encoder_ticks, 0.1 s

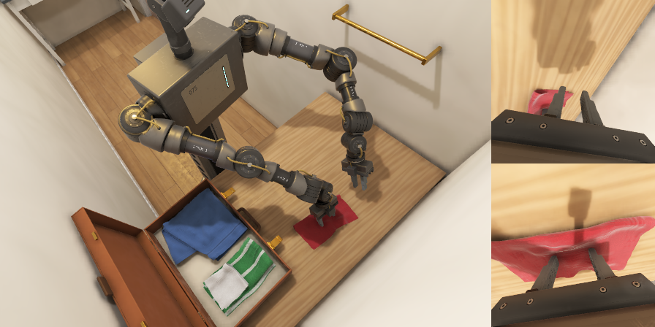R joints 63 -21 -67 7 -43 -39 102, 661 20 796, 32 -5 -95, 17 98 0, 58. L joints 71 30 -94 74 -38 -18 30, 692 197 866, 49 -25 -83, 86 2 50, 29. Torso joints 810. Base. Camera 749 -359 1927, -41 28 -87, 74 66 -14
2768,1807,1291,2127,1563,1600,3206,58,2853,2393,978,2885,1618,1842,2389,29,810,0,0,2048

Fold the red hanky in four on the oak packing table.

2763,1810,1308,2128,1577,1590,3186,58,2853,2392,977,2882,1618,1844,2389,29,810,0,0,2048
